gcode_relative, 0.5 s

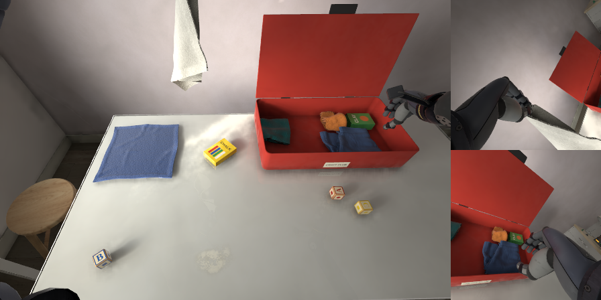R 649 -387 255, 25 2 -97, 93 -27 24, 30, tips 15 25 124, 21 69 125, 4 69 125, -13 69 122, -27 72 109. L 671 163 590, 47 -2 -88, -79 43 -43, 0, tips 13 -37 125, 17 -50 125, 4 -50 127, -13 -47 122, -28 -49 110. Base. Head 8 50. Camera 127 11 671, 64 9 -77, 14 -99 0

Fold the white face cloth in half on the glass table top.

T1 G91 G1 X-3.1 Y19.3 Z0.8 A3.7 B-1.1 C0.0 S41.6
T1 M100 (thumb) -0.2 -6.7 -0.3
T1 M100 (index) 0.1 6.8 0.0
T1 M100 (middle) -0.1 6.5 0.0
T1 M100 (ring) 0.0 5.9 0.0
T1 M100 (little) 0.0 5.9 0.0
T2 G91 G1 X-3.2 Y-0.4 Z-4.8 A-1.9 B1.4 C-0.2 S0.0
